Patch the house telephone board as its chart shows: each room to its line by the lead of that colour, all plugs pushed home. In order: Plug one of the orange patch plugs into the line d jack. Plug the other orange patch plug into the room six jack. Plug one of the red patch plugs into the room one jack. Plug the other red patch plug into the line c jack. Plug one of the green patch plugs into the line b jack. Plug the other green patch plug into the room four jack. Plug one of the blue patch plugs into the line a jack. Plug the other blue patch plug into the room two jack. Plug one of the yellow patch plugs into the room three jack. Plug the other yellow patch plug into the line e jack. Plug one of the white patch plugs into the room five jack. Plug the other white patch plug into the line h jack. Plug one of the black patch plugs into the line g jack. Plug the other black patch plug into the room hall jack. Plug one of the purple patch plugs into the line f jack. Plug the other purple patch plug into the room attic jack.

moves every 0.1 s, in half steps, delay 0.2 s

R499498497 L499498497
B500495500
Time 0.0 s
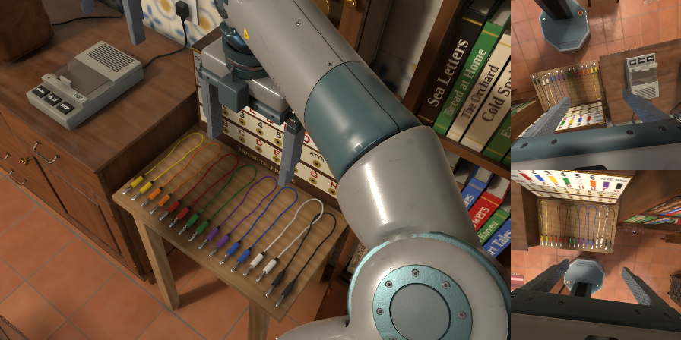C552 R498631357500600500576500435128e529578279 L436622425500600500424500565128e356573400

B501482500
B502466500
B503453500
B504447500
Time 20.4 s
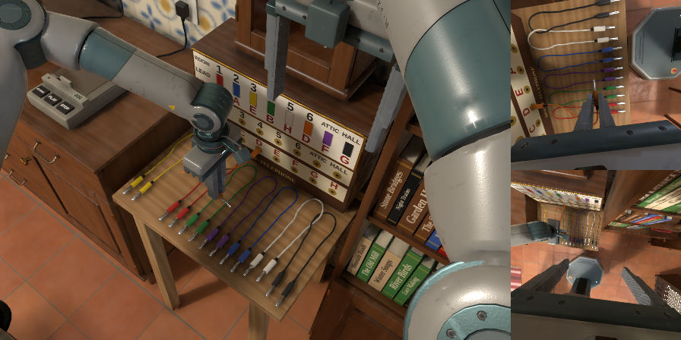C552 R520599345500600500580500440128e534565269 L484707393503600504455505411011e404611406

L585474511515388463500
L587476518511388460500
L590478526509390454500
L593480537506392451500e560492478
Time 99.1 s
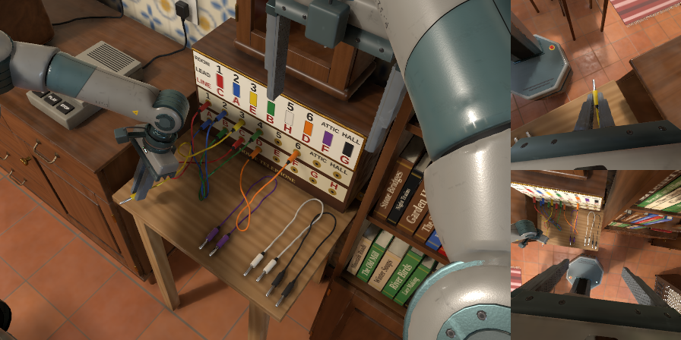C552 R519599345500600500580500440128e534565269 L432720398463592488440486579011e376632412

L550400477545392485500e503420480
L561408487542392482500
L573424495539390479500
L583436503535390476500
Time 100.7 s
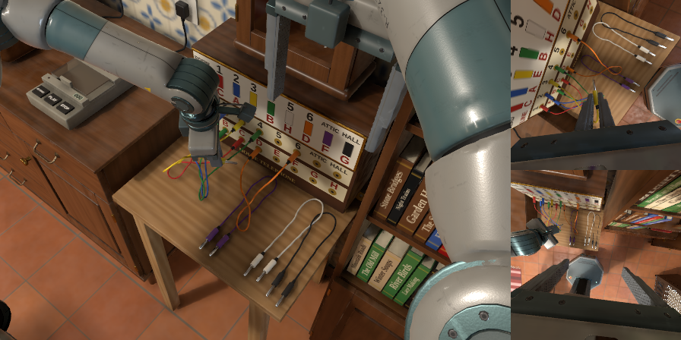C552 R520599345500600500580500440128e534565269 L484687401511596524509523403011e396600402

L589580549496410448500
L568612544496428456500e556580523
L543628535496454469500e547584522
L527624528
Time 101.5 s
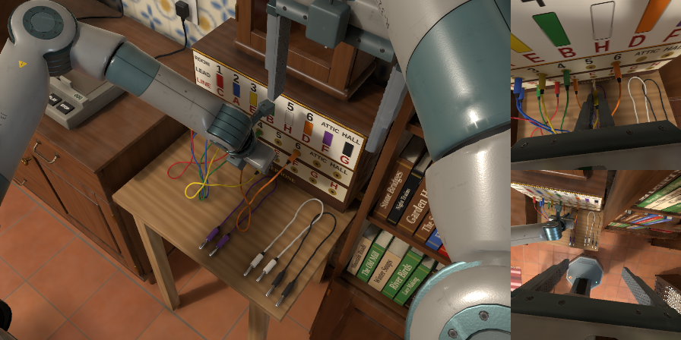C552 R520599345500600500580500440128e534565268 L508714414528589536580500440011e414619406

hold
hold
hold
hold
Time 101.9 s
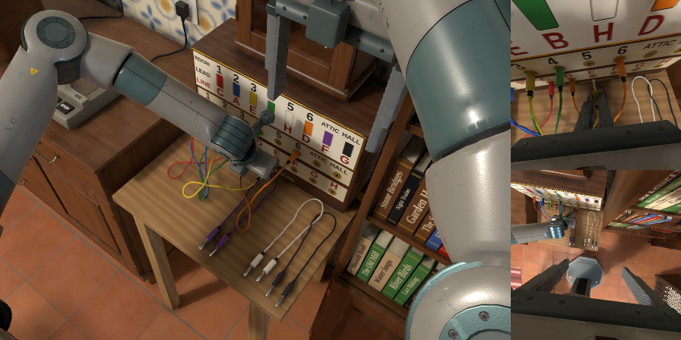C552 R520599345500600500580500440128e534565268 L508718415527589536580500440011e415621407

hold
L503498503
L508498509
L513498513
L513498517
L518498521
L521498526
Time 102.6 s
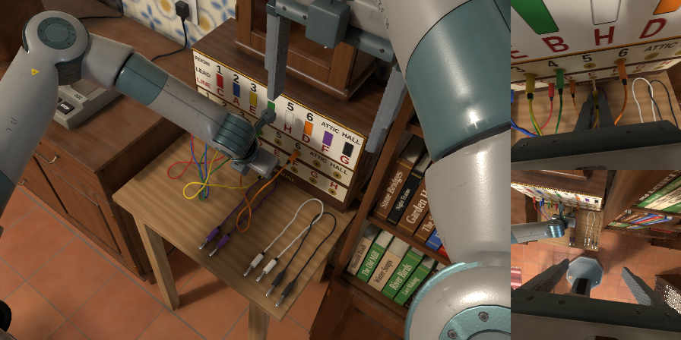C552 R520599345500600500580500440128e534565269 L509718416527589536580500440011e415622407

L524498529
L525498532e520508496
L523498531
L525496532
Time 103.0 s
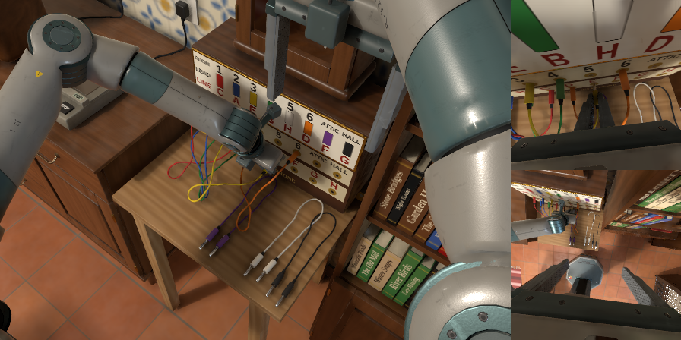C552 R519599345500600500580500440128e534565269 L512718420527589536580500440011e417623406

L521498526
hold
hold
hold
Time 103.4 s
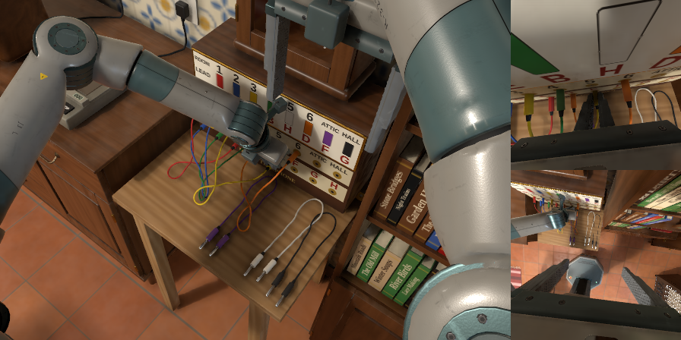C552 R519599345500600500580500440128e534565269 L514718423526590535580500440011e419623406

hold
L506496508
L502496501504500495510
L500496500504500495509
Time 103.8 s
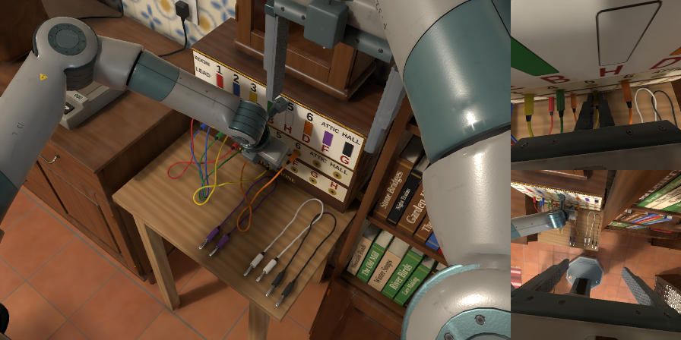C552 R519599345500600500580500440128e534565269 L514718423525590534580500440011e419623406

L497500495
hold
L496490494
L492472487
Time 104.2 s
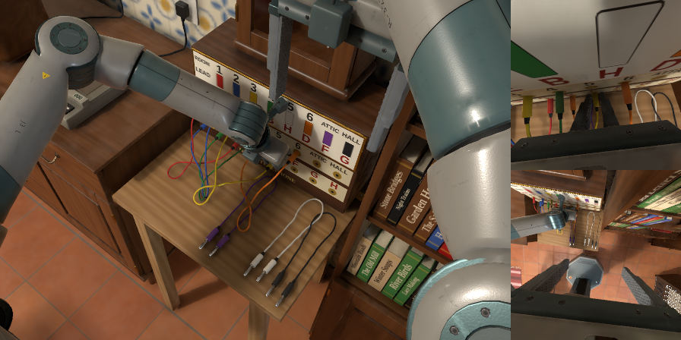C552 R520599346500600500580500440128e534565269 L515718423527590535580500440020e419623406

L485450476
L473418455e473446491
L466400438501506504500e469430485
L466400425502532520500e479428480
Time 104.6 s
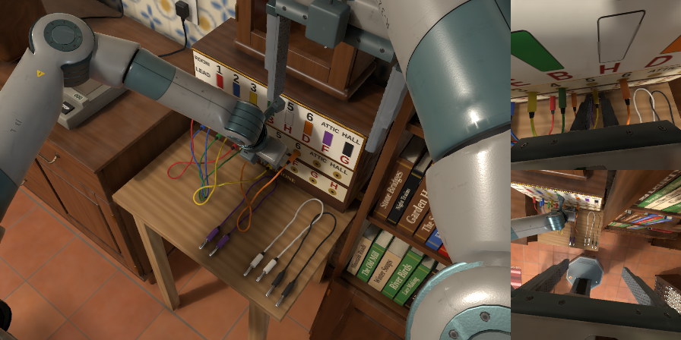C552 R520599345500600500580500440128e534565268 L513714421528589536580500440020e416619406

L468418420501564536500e492440478
L474446420499590548500e508460482
L480470420496602551500e522480486
L486492422494608549500e530500493
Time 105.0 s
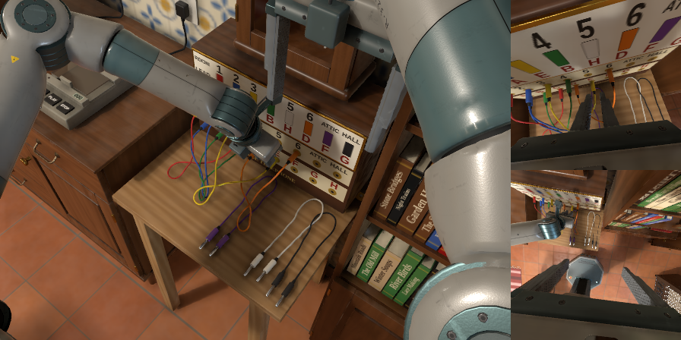C552 R519599345500600500580500440128e534565268 L508700411525591533571506429020e412610403

L490508423491610546500e537516497
L491518425489612540500e540530501
L492522430484612535500e539538503
L494524430481612532500
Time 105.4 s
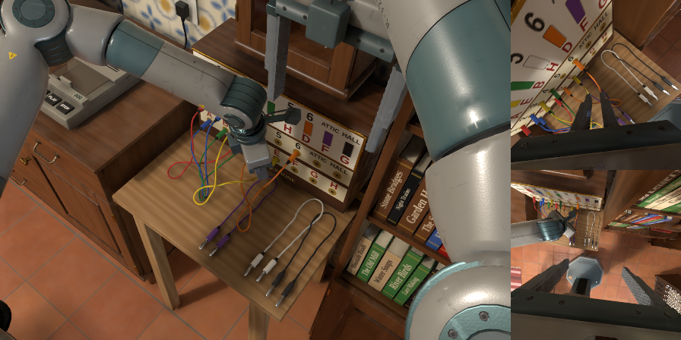C552 R520599345500600500580500440128e534565269 L505698397513598517508516402020e417609402

L495524433478612527500
L494524435475614523500
L496524437471614518500
L496526437468614515500
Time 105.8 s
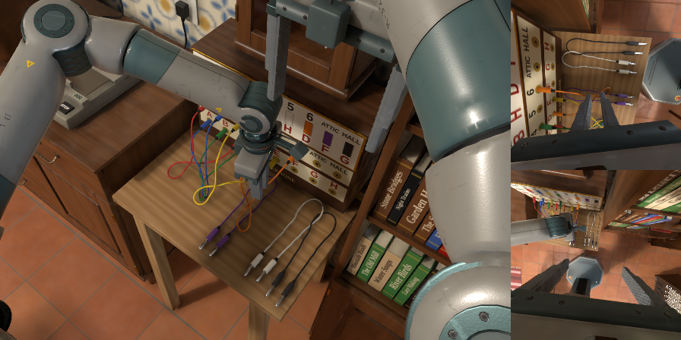C552 R520599345500600500580500440128e534565269 L505701388503600504453505412020e422614402

L497528438465612509500e544566500
L497530438463612504500e547568497
L500532437460610501500e549568493
L499536439456610498500
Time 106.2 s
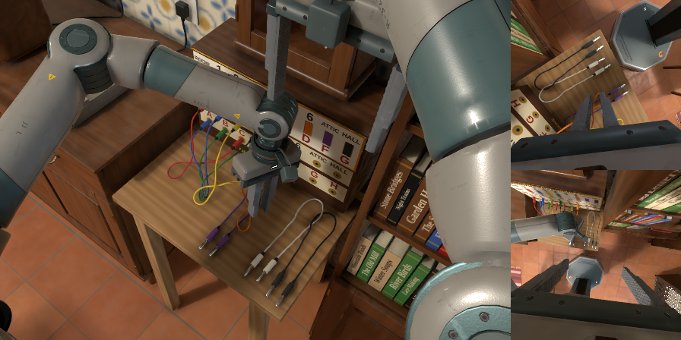C552 R520599345500600500580500440128e534565269 L504705378491599489410487458020e428624403

L501544441454606493500
L500550449454598491500
L499556460458584488500
L499554472467560491500
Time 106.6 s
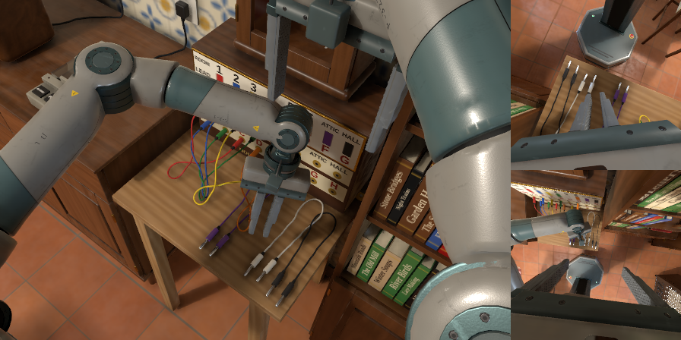C552 R520599345500600500580500440128e534565268 L504712367479594473405487529020e437639401

L499546483479538493500
L499530491
hold
hold
